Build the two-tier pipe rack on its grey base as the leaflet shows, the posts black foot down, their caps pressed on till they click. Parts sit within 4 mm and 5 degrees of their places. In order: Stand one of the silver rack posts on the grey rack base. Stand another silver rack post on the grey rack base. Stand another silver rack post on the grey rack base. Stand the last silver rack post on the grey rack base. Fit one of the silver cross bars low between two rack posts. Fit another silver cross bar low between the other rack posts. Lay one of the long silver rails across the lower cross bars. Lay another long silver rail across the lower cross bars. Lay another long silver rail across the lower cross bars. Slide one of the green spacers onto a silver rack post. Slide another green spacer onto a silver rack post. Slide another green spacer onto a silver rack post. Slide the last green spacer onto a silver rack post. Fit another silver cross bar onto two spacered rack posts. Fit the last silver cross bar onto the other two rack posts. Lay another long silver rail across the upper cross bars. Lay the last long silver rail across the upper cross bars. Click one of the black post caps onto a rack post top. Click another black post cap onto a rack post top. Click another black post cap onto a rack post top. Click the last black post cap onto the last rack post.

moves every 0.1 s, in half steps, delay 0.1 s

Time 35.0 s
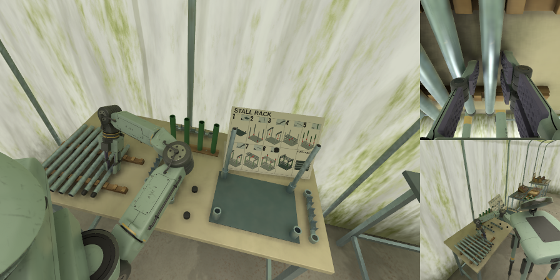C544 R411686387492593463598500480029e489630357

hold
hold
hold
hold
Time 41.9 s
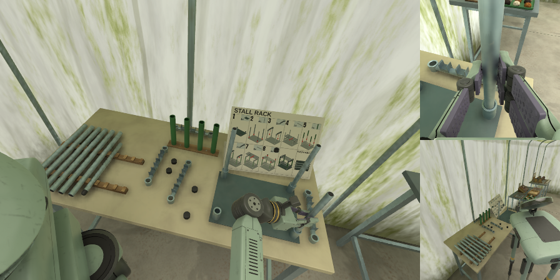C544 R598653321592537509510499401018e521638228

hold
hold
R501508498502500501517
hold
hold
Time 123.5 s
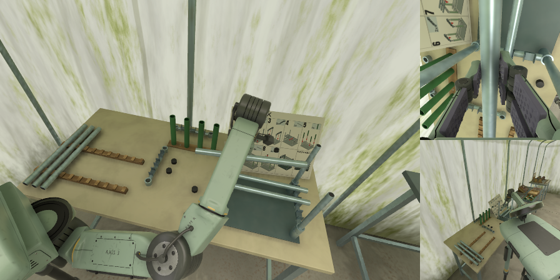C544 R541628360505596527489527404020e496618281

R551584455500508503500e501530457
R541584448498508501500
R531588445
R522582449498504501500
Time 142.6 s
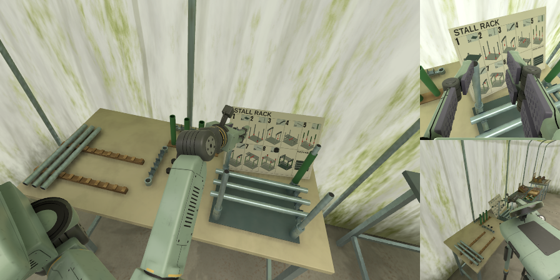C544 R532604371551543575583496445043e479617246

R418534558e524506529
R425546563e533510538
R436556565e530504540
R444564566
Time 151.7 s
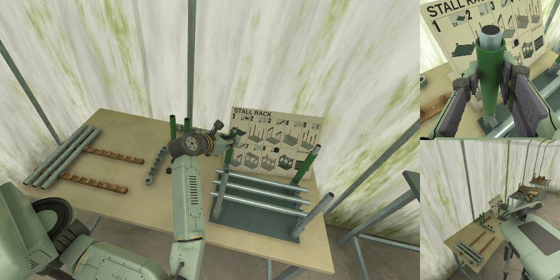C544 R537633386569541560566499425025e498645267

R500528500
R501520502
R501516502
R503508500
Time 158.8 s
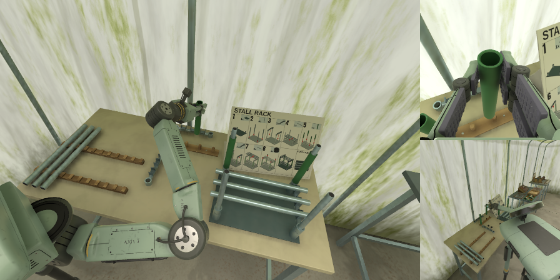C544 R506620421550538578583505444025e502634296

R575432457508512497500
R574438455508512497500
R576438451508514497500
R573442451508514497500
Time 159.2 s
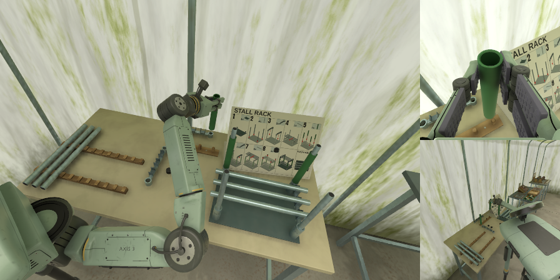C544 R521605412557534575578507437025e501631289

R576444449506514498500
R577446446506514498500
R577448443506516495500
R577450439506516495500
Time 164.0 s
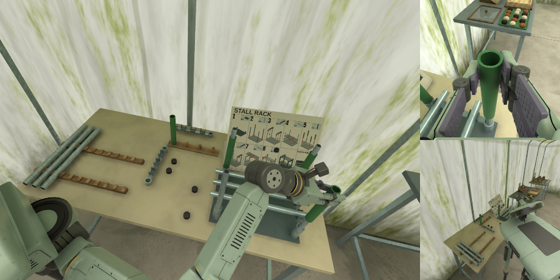C544 R599619321591540509510499400025e492638256

R500556500
R500540500
R500528500
R502520499
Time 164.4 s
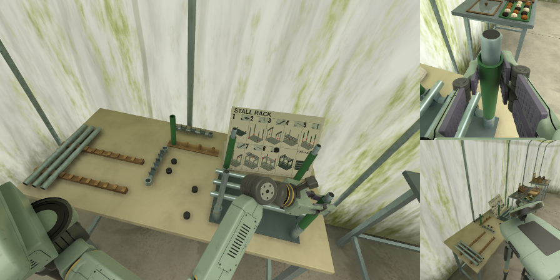C544 R599631321591540509510499400025e492646253

R503516498
hold
hold
R503508500498500501500
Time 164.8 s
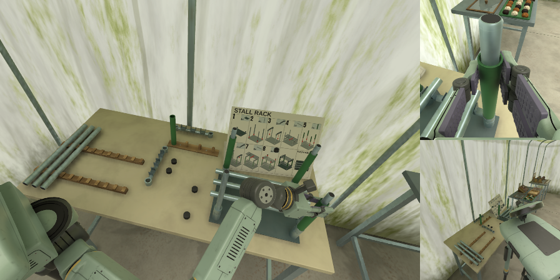C544 R600633321591540509510499401025e491647253

hold
R503508500498500501518
hold
hold
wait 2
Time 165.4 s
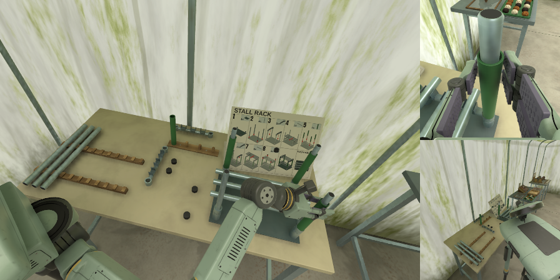C544 R600635321591541509510499401038e492647253

hold
R497498500
R486492498
R469484495
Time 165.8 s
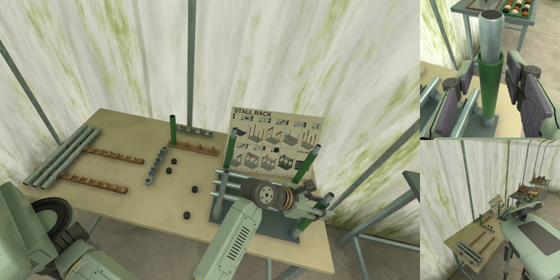C544 R600634321591541509510499401043e492647253

R449474495502502499500
R436464495502500499500
R430448509506496498500
R429434525513494498500
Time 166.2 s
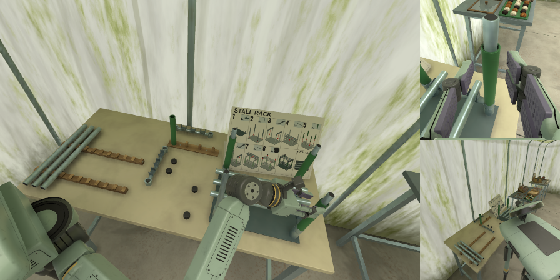C544 R588628320591540509510500401043e489646248

R430426539516492498500
R429424545516490495500
R429428552517488493500
R432434555514486489500
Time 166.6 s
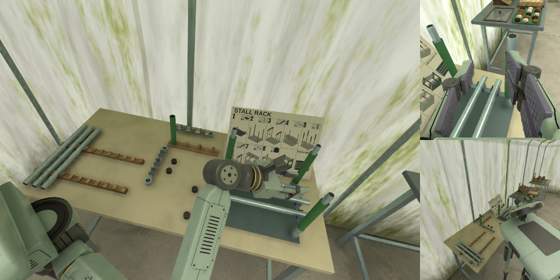C544 R573612328592535520517511402043e487642247

R432440563512484486500
R431446568511482484500
R430456574509480481500
R430466577507476480500
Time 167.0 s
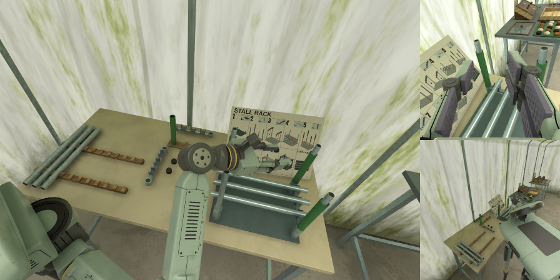C544 R558600342591523533530517406043e489639250

R428476581506474478500
R428488578505472476500e508518511
R423500581501468474500
R427512576498468477500
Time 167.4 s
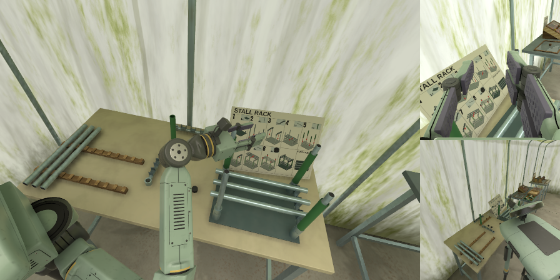C544 R542595359586506551550514415043e491642253

R427524573496468481500
R425532573494466482500
R425540570493464483500e504530502
R427548566489464486500
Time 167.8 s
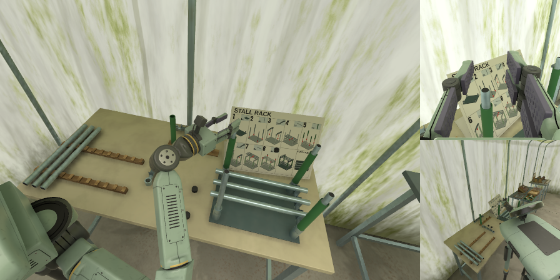C544 R526601375571497570571502429043e493650256

R428554561487466489500
R426560562485464493500e502516506
R429562559485464496500e501504504
R428566561483464500500e504496509
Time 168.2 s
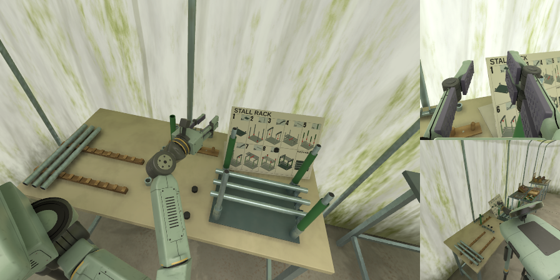C544 R510613389551500586586491450043e494654257

R431568558481466501500e507490512
R432572560480466503500e509478518
R435572557478468507500
R437572556477468509500
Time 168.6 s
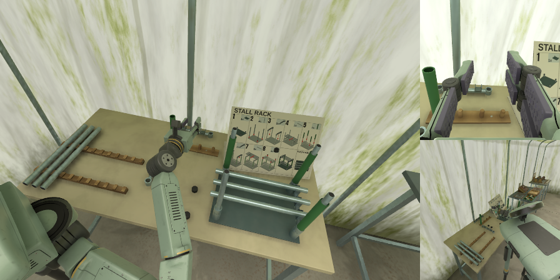C544 R495627401528513595596487474043e495653260

R439570555476470511500
R443568554477472512500e516462545
R444568556477472512500e516462553
R451564551478476514500e516472555
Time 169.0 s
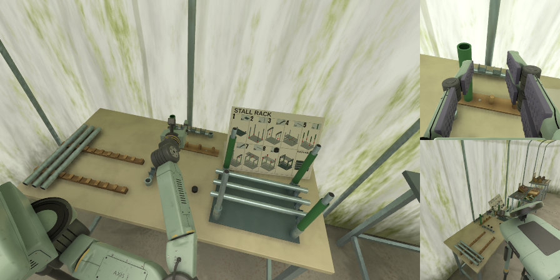C544 R482642413505530595600492497043e499646268

R462550540481482511500
R476530525488488507500
R488514511495494504500
R495504504498498501500
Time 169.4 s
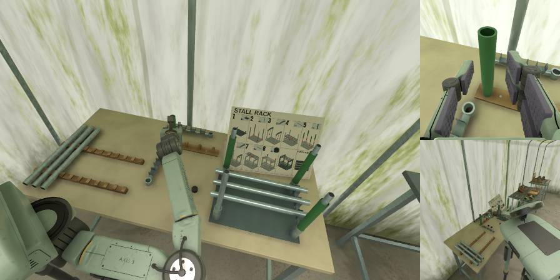C544 R475651421491541591600499510043e501642278

hold
hold
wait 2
R498504511
R498508524
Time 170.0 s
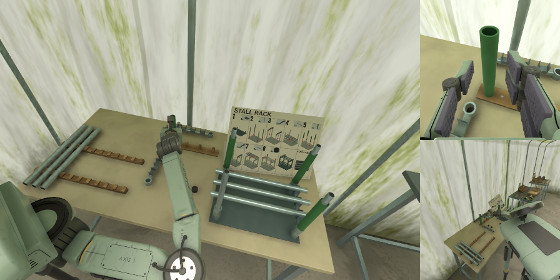C544 R475651421491541591599500510043e501642279

R495514534
R493514535500498503500
R493514535
R497514532500500500500
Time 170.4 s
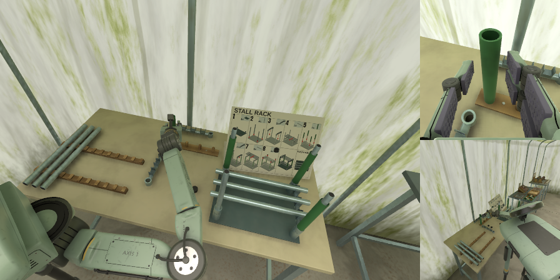C544 R474654427490541591599500511043e503643285

R496514528
R497510522
R499506513
hold
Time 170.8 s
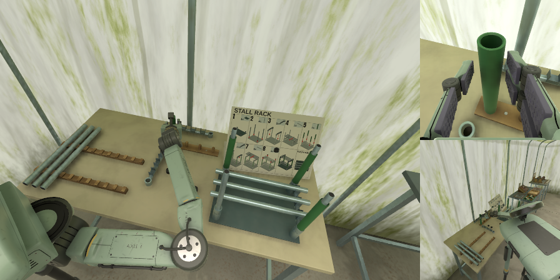C544 R473657433490541591599500511043e503644292

hold
hold
hold
R500500500500500500460
R500500500500500500460
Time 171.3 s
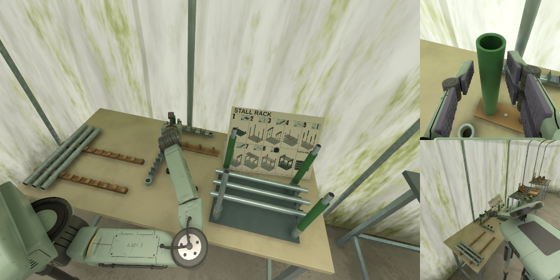C544 R473657434490541591599500511043e504645292

R500500500500500500460
R500500500500500500463
hold
hold
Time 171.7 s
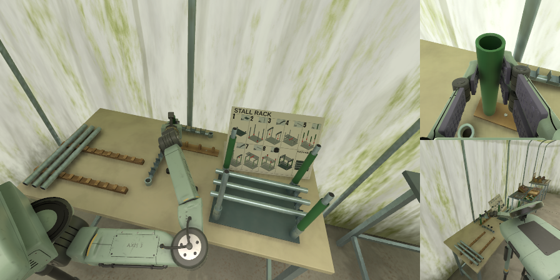C544 R473657434490541591599500511025e504645292

hold
hold
hold
hold
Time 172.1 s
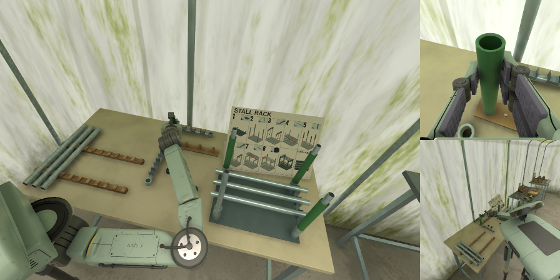C544 R473657434490541591599500511025e504645292

R500484500
R500466500
R500444500
R504428495
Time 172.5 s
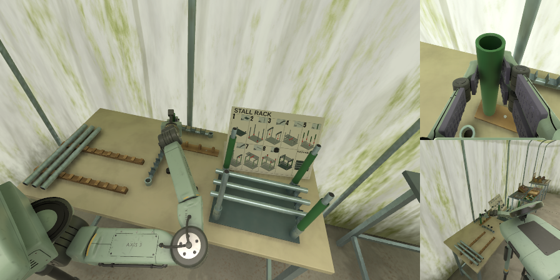C544 R473652434490541591599500511025e503643292

R517420473496496498500
R532420449492494496500
R537422438492492496500
R540422436492492496500
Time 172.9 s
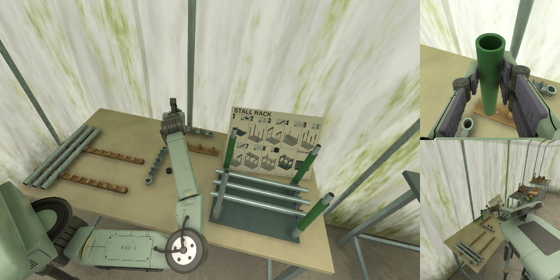C544 R478635426489545589599499513025e502634289

R538424437489490496500
R541422435489490496500
R541424435489490496500
R543424434491490494500
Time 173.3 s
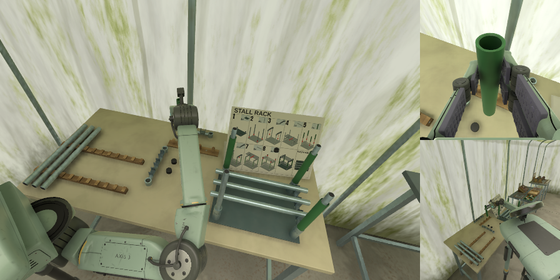C544 R486619413484551584598497520025e500631282

R543428434492488496500
R546430431490488497500
R545432430490486497500
R547432428492484496500
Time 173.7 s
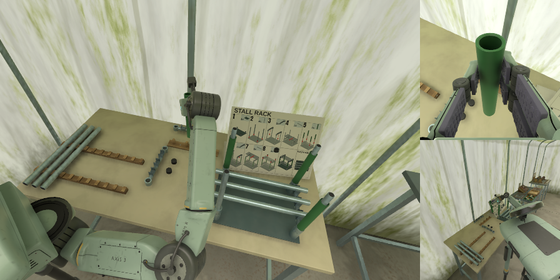C544 R495603398478557579596496529025e499626280

R550438426493484498500
R550444426493482498500
R552448422496480501500
R552452419500478503500
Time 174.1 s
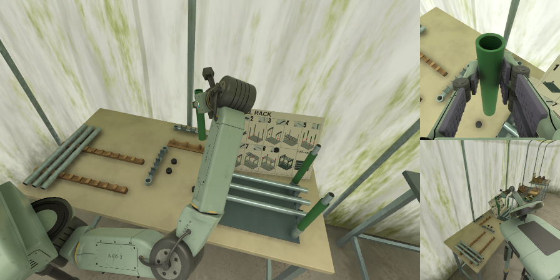C544 R505590382469561573591496542025e497620282

R553460414505478506500
R551468410510480510500
R548470407517490513500
R546474407519502516500
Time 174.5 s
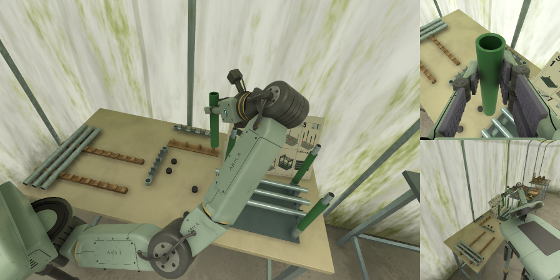C544 R516581363455555571584498555025e496616285

R542482405518512514500
R538490407514520509500
R529498431506520505500
R520504456502516503500
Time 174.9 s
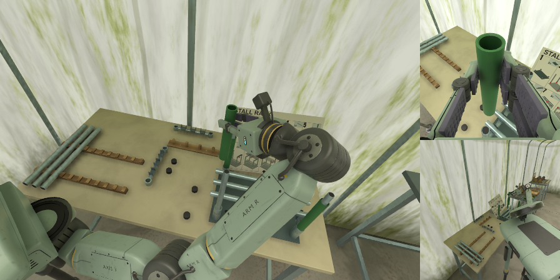C544 R524578344459542581589499546025e495620274

R510504480
hold
R500500500
hold
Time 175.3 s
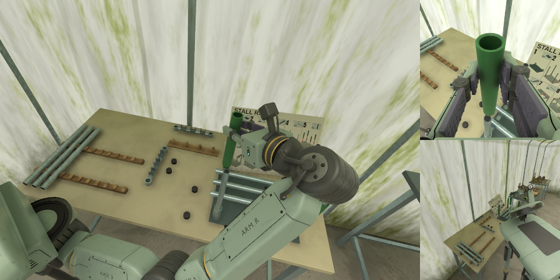C544 R526578340462541583591499541025e494622269

R499502498
R501508492
R503514483
R503518483
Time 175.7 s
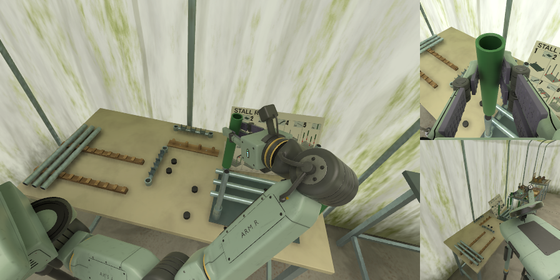C544 R526580338463541583591499541025e494623268

R502520489
R501520494
R500518497
R500514500
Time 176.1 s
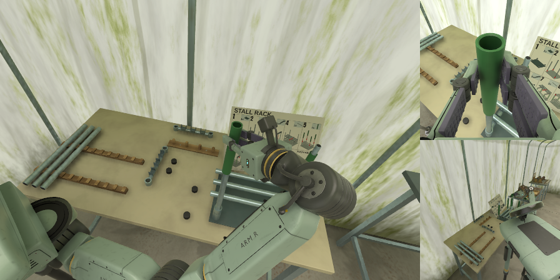C544 R526584336463541583591499541025e494627265

R501510502
hold
hold
hold
R499514498
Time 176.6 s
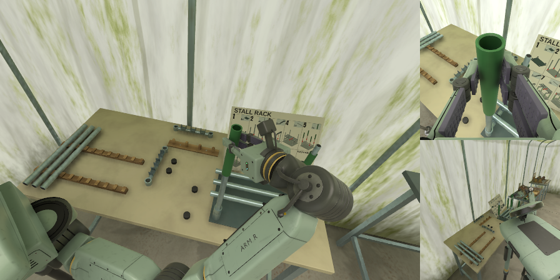C544 R527585336463541583591499541025e494629265

R500534500
R500554500
R500568500
R500572500
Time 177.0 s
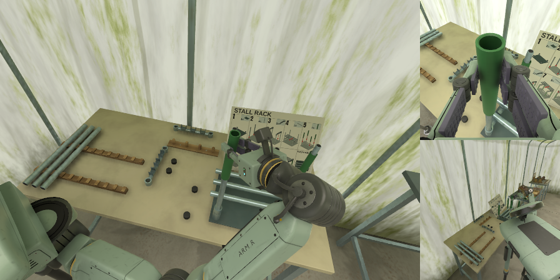C544 R526592337463541583591499541025e495635262

R500572500500500500500
R500574500
R502574499
R500574500e489556481
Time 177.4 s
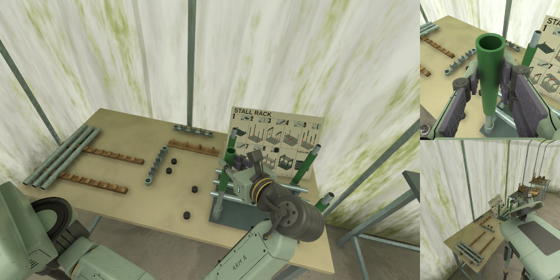C544 R526608337463541583591499541025e494649258

R500572500e487552482
R500572500e488552487
R500572500
R500568500
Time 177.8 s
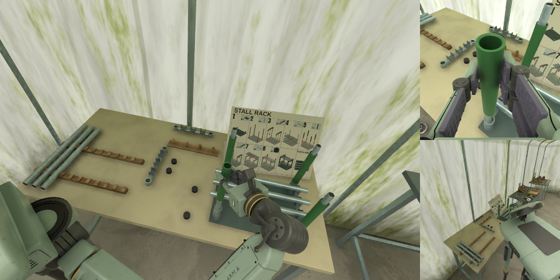C544 R526624337463541583591499541025e492661254

R500558500
R500542500
R500528500
R501520502
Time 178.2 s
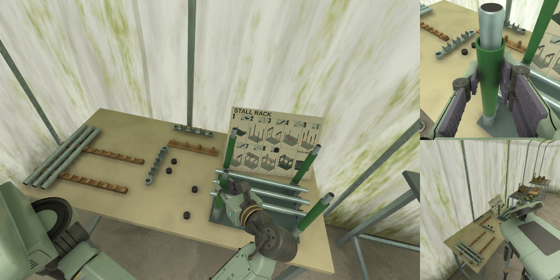C544 R526636337463541583591499541025e489670253

R501516502
R501508502
hold
hold
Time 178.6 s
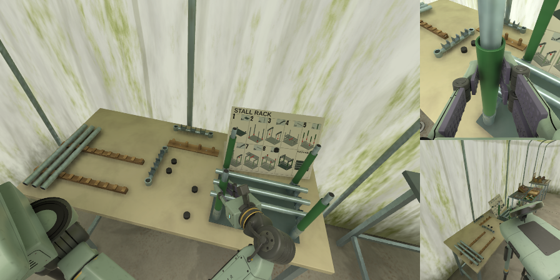C544 R527638337463541583591499541025e489672253

R501508502500500500518
hold
hold
R498498501
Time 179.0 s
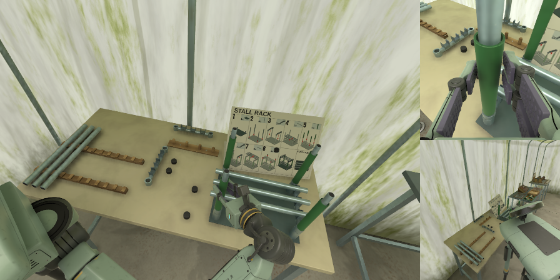C544 R527640337463541583591499541037e489673253

hold
hold
R502496493
R507488480
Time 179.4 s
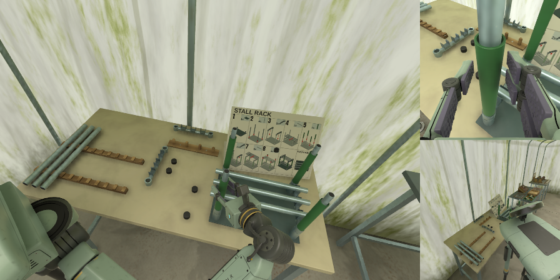C544 R527639337463541583591499541043e489673253

R514478465
R520470450500502500500
R521456440498508497494
R512438439495518494500
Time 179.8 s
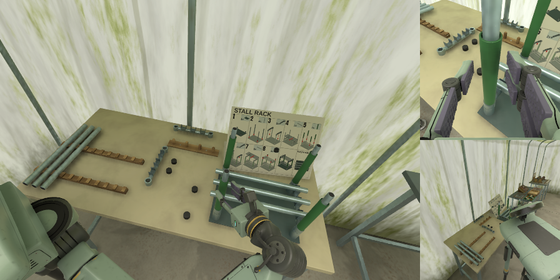C544 R530634329464541584592499540043e489669251

R495422446491526492500
R481410457487530492500
R462414478484528495500
R442422503482524499500
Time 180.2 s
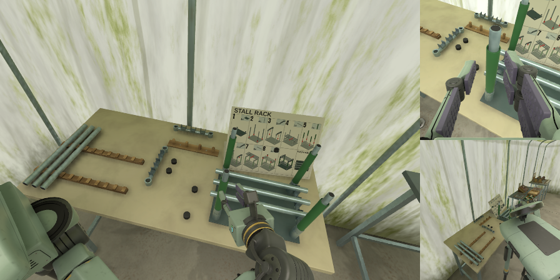C544 R528617318482549585597496522037e485657243

R426440525480520503500
R419462545480516503500e475436479
R419488559481512504500e481448487
R421506568482510506500
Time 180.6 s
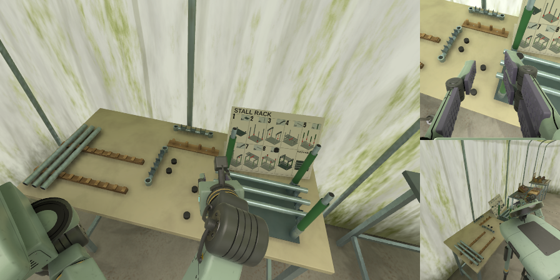C544 R513606324494562579600499508037e479642237

R425520573485508506500
R430534574486506505500
R436542575488506504500
R439546575488506504500
